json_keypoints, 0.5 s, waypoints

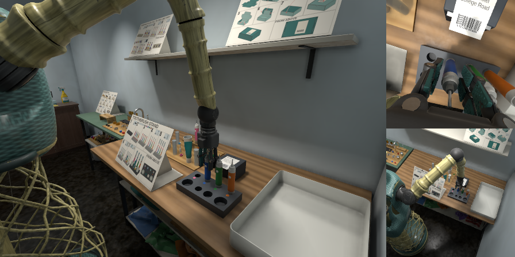R 588 -527 928, 1 1 -100, -7 -100 -1, 42. Base. Camera 7 -945 1335, 72 62 -32, 65 -76 -2
{"arm": {"points": [587.2, -527.6, 1047.6, 590.2, -495.8, 927.8, 585.7, -557.9, 927.4]}, "base": [0.0, 0.0, 0.000]}

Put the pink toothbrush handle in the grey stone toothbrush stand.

{"arm": {"points": [623.3, -521.2, 1109.4, 626.3, -489.4, 989.6, 621.7, -551.4, 989.2]}}
